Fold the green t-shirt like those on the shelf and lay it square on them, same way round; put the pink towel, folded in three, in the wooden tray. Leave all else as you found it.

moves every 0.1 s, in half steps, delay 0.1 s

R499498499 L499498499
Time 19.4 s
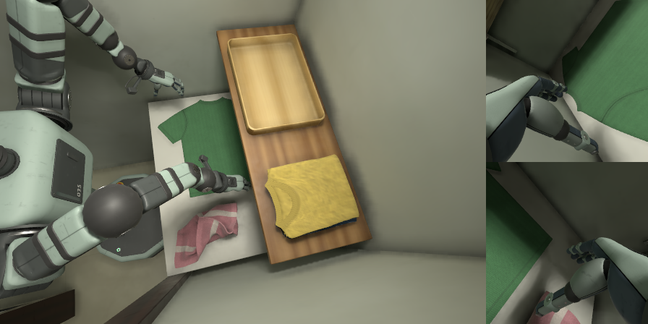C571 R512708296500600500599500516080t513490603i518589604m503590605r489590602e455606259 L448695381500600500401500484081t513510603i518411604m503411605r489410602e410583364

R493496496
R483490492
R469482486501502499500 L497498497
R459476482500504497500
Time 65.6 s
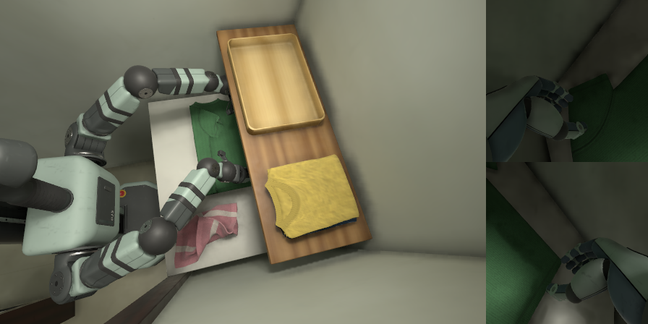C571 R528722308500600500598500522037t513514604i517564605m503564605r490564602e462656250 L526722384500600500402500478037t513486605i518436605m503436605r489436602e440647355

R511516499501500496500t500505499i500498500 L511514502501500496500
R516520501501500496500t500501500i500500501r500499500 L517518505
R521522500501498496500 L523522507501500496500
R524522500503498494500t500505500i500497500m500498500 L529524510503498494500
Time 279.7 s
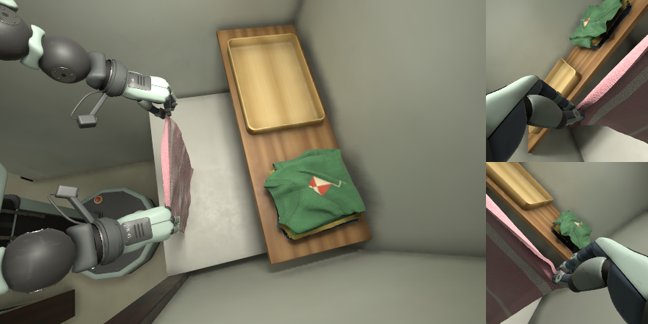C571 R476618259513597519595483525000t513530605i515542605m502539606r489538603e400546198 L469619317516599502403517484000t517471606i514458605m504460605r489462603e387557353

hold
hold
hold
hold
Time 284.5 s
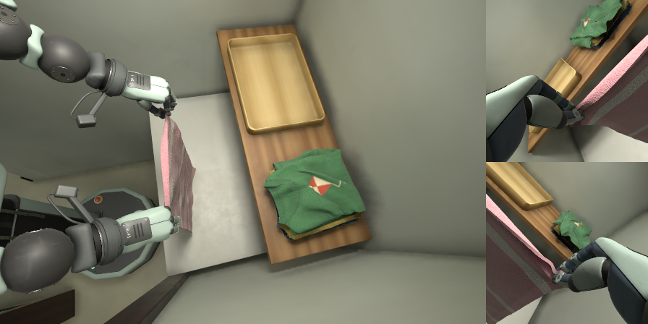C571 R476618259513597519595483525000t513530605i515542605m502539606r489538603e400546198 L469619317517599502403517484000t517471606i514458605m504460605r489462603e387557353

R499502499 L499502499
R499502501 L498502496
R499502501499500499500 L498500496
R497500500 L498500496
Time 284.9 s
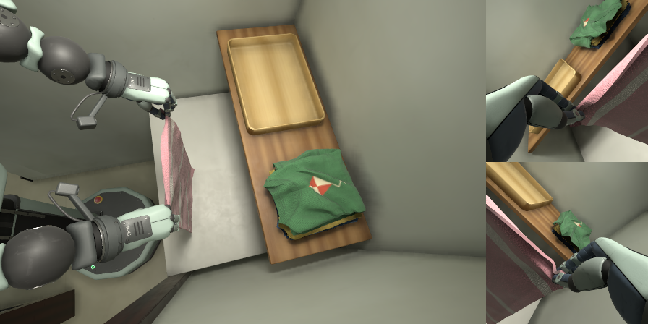C571 R476619260513597518595483524000t513530605i515542605m502539606r489538603e400546199 L469619316516599503403517483000t517471606i514458605m504461604r489462603e387556352

hold
hold
hold
hold
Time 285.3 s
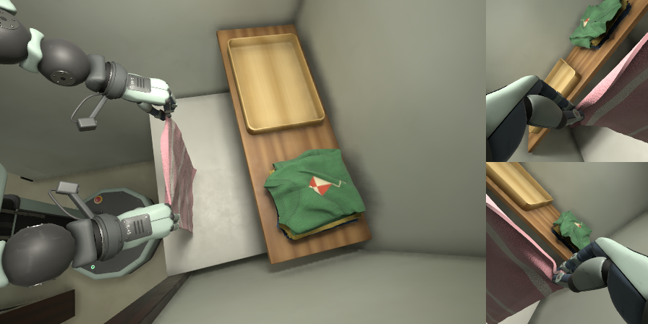C571 R476618261513597518595483524000t513530605i515542605m502539606r489538603e400546200 L469619316516599503403517483000t517471606i514458605m504461604r489462603e387556352

hold
hold
hold
hold
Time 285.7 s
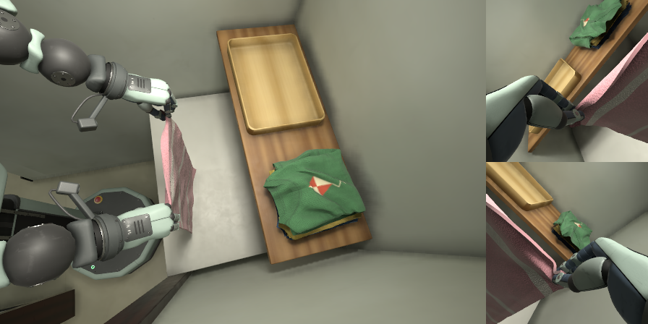C571 R476619261513597518595483525000t513530605i515542605m502539606r489538603e400546200 L469619316516599503403517483000t517471606i514458605m504461604r489462603e387556352

hold
hold
B495500503
B482499509
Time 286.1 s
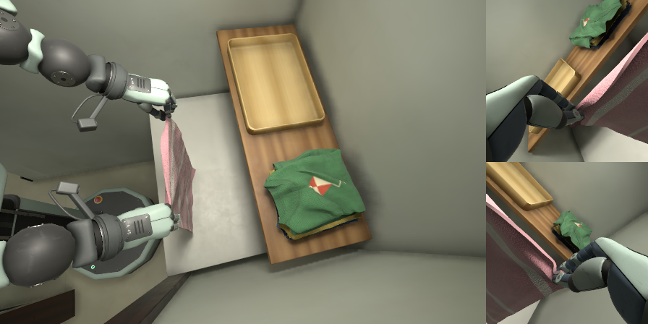C571 R475619261513598518595483525000t513530605i515542605m502539606r489538603e400546200 L469619316516599503403516483000t517471606i514458605m504461604r489462603e387556352

B466498517
B455497524
B450497526
B452498525
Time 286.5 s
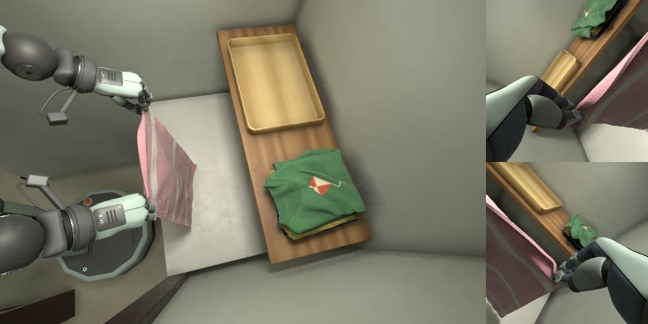C571 R460619265512597519594483530000t513530605i515542605m502539606r489538603e390545199 L451619320516599504404516478000t517471606i514458605m504461604r489462603e370556351

B461498520
B477499512
hold
hold
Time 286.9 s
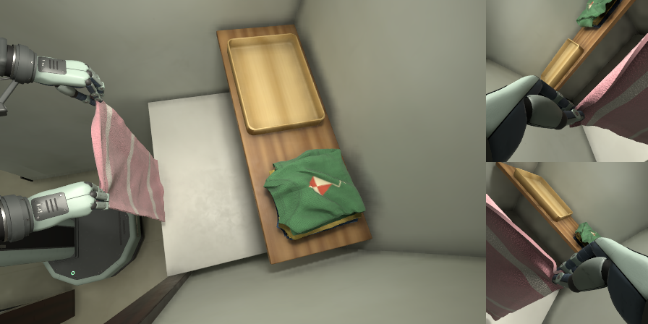C571 R444618268512597519592482535000t513530605i515542605m502539606r489538603e378546200 L431618322517598505405517473000t517471606i514458605m504461604r489462603e349556349

hold
hold
hold
hold
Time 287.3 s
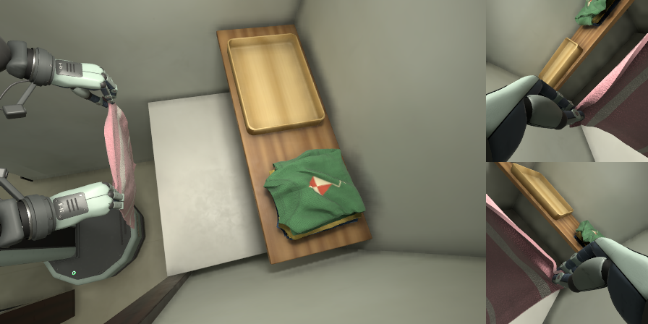C571 R448619269511598519592483535000t513530605i515542605m502539606r489538603e378546200 L436620323515599504405516473000t517471606i514458605m504461604r489462603e349556350

hold
hold
hold
hold
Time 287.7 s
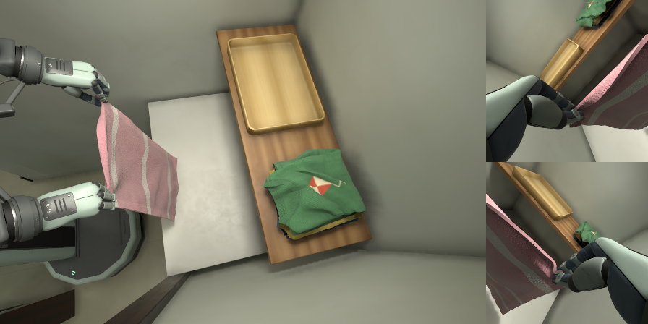C571 R446619269511597519592483535000t513530605i515542605m502539606r489538603e378546200 L434619323516599505405517473000t517471606i514458605m504461604r489462603e349556350

hold
hold
hold
hold
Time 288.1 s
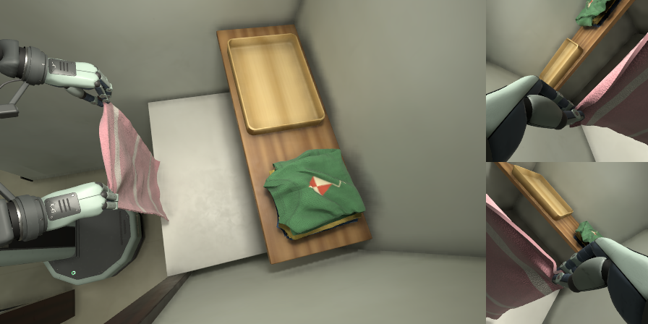C571 R446619268511597519592483535000t513530605i515542605m502539606r489538603e378546200 L434619322516599505405517473000t517471606i514458605m504461604r489462603e349556350

hold
hold
hold
hold
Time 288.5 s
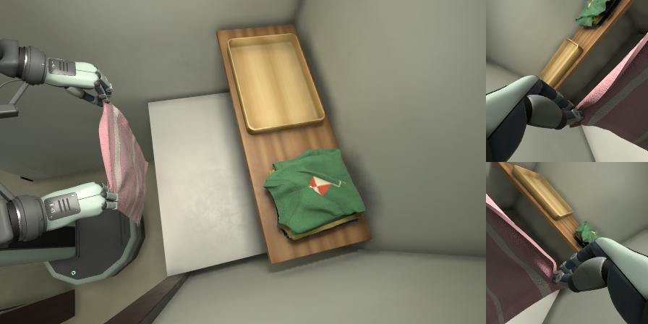C571 R446619269511597519592483535000t513530605i515542605m502539606r489538603e378546200 L434619323516599505405517473000t517471606i514458605m504461604r489462603e349556350

hold
hold
hold
R499498499 L499498499
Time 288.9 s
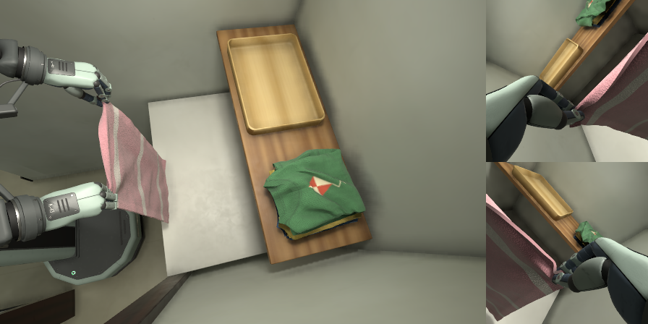C571 R446619268511597519592483535000t513530605i515542605m502539606r489538603e378546200 L434619322516599505405517473000t517471606i514458605m504461604r489462603e349556350

hold
hold
hold
hold
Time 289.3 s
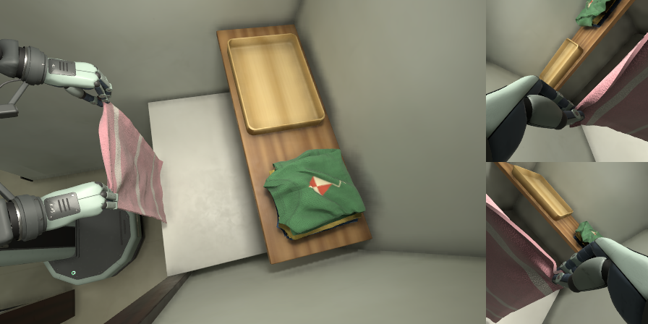C571 R446619269511597519592483535000t513530605i515542605m502539606r489538603e378546200 L434619322516599505405517473000t517471606i514458605m504461604r489462603e349556350

hold
hold
hold
hold
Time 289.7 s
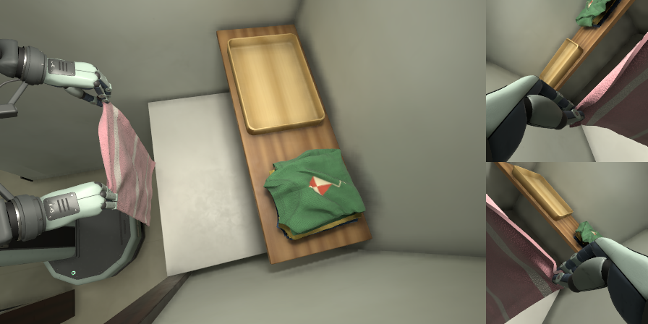C571 R446619269511597519592483535000t513530605i515542605m502539606r489538603e378546200 L434619322516599505405517473000t517471606i514458605m504461604r489462603e349556350

hold
hold
hold
hold
